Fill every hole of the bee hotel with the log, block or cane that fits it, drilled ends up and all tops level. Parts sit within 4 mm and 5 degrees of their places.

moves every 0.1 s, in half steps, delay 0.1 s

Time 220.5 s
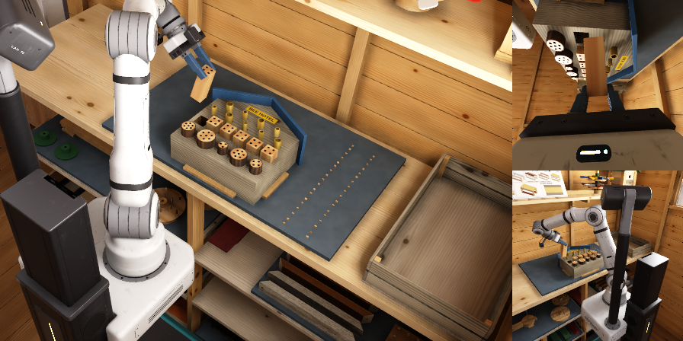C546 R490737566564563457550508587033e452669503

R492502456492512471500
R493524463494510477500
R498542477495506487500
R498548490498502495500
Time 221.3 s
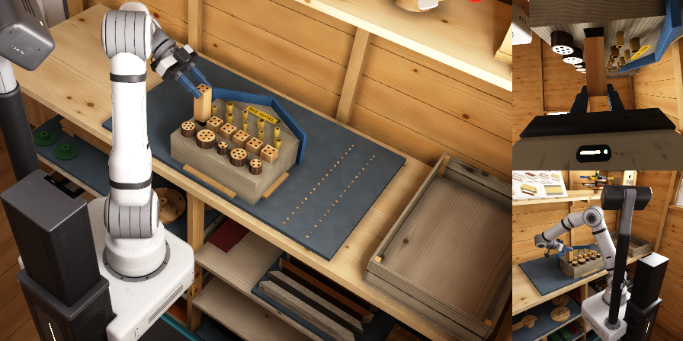C546 R488744556572546449557501582033e450670506

hold
hold
R499510502
R498520504
R499522502
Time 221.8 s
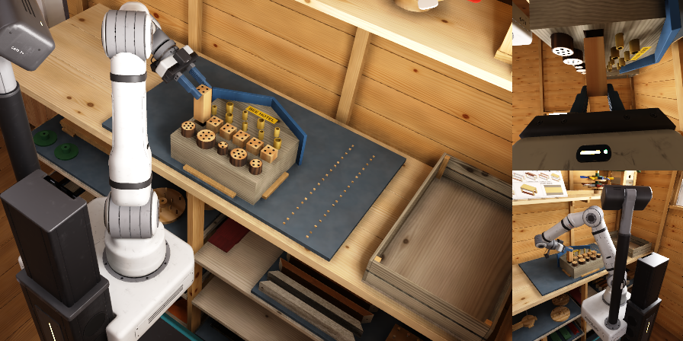C546 R488745557572547449557501582033e450670506

R500516500
R500508500
hold
hold
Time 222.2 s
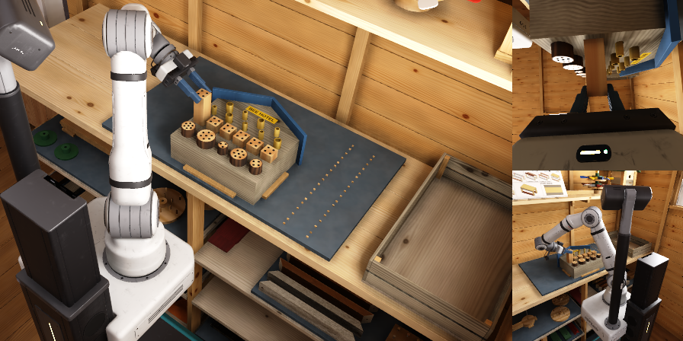C546 R488749557572546449557501582033e450671508

hold
R500526500
R500552500
R500566500
R498566499
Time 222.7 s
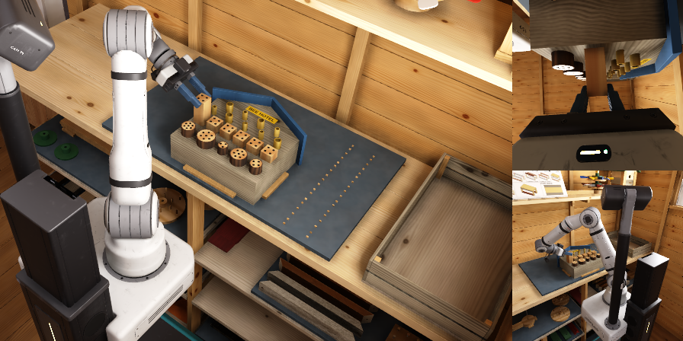C546 R488755557572546449557501582033e450673511

R498552499
R500534500
R500516500
hold
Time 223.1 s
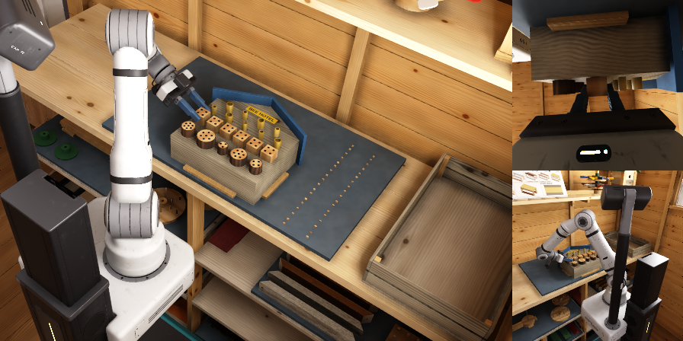C546 R488765557572546449557501582033e449676517

hold
hold
R500500500500500500510
R500500500500500500508
hold
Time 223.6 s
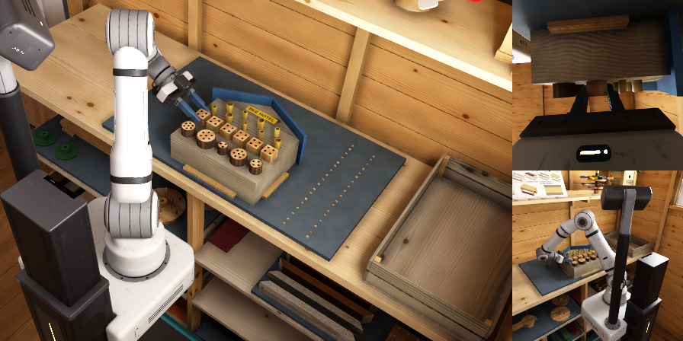C546 R488767557572547449557501582033e449676517

hold
R500480500
R498446499
R490426488505500507500
